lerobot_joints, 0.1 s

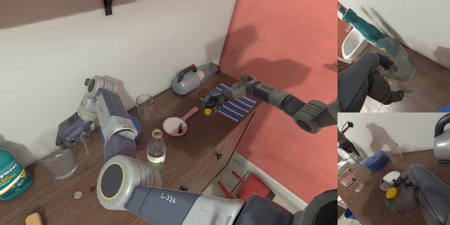R joints 60 40 -57 45 106 -82 -31, 494 -260 84, -24 88 -42, 96 26 0, 14, tips 15 25 124, 15 64 125, 7 45 62, -10 43 56, -22 41 51. L joints 6 65 -53 32 10 -87 92, 679 242 120, 0 0 -100, -34 -94 0, 46, tips 15 -16 124, 24 -77 126, 7 -76 126, -10 -40 66, -21 -39 60. Torso joints 649. Camera 192 341 696, 47 -53 -70, -70 -71 7
{"right_j1.pos": 60.0, "right_j2.pos": 40.0, "right_j3.pos": -56.9, "right_j4.pos": 44.7, "right_j5.pos": 106.3, "right_j6.pos": -82.0, "right_j7.pos": -31.3, "right_grip.pos": 15, "right_thumb_x.pos": 15.5, "right_thumb_y.pos": 24.9, "right_thumb_z.pos": 124.3, "right_index_x.pos": 15.1, "right_index_y.pos": 63.7, "right_index_z.pos": 125.5, "right_middle_x.pos": 6.8, "right_middle_y.pos": 45.1, "right_middle_z.pos": 62.4, "right_ring_x.pos": -10.5, "right_ring_y.pos": 42.9, "right_ring_z.pos": 56.1, "right_little_x.pos": -22.1, "right_little_y.pos": 41.5, "right_little_z.pos": 50.7, "left_j1.pos": 5.9, "left_j2.pos": 65.5, "left_j3.pos": -53.3, "left_j4.pos": 32.2, "left_j5.pos": 9.7, "left_j6.pos": -86.8, "left_j7.pos": 91.6, "left_grip.pos": 48, "left_thumb_x.pos": 15.2, "left_thumb_y.pos": -15.7, "left_thumb_z.pos": 124.5, "left_index_x.pos": 23.6, "left_index_y.pos": -76.6, "left_index_z.pos": 125.7, "left_middle_x.pos": 6.7, "left_middle_y.pos": -76.4, "left_middle_z.pos": 125.9, "left_ring_x.pos": -10.0, "left_ring_y.pos": -40.2, "left_ring_z.pos": 65.8, "left_little_x.pos": -21.0, "left_little_y.pos": -39.4, "left_little_z.pos": 59.8, "t1.pos": 648.7}

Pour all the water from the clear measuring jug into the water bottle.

{"right_j1.pos": 60.0, "right_j2.pos": 40.0, "right_j3.pos": -56.9, "right_j4.pos": 44.7, "right_j5.pos": 106.3, "right_j6.pos": -82.0, "right_j7.pos": -31.3, "right_grip.pos": 1, "right_thumb_x.pos": 16.5, "right_thumb_y.pos": 42.0, "right_thumb_z.pos": 120.3, "right_index_x.pos": 18.1, "right_index_y.pos": 46.0, "right_index_z.pos": 119.4, "right_middle_x.pos": 6.7, "right_middle_y.pos": 45.2, "right_middle_z.pos": 62.4, "right_ring_x.pos": -10.2, "right_ring_y.pos": 42.8, "right_ring_z.pos": 55.8, "right_little_x.pos": -21.4, "right_little_y.pos": 41.1, "right_little_z.pos": 51.1, "left_j1.pos": 5.9, "left_j2.pos": 65.4, "left_j3.pos": -53.3, "left_j4.pos": 32.1, "left_j5.pos": 9.7, "left_j6.pos": -86.8, "left_j7.pos": 91.6, "left_grip.pos": 31, "left_thumb_x.pos": 16.2, "left_thumb_y.pos": -26.7, "left_thumb_z.pos": 122.5, "left_index_x.pos": 23.6, "left_index_y.pos": -71.6, "left_index_z.pos": 124.7, "left_middle_x.pos": 5.7, "left_middle_y.pos": -69.4, "left_middle_z.pos": 123.9, "left_ring_x.pos": -10.1, "left_ring_y.pos": -40.3, "left_ring_z.pos": 65.5, "left_little_x.pos": -21.0, "left_little_y.pos": -39.5, "left_little_z.pos": 58.8, "t1.pos": 648.7}
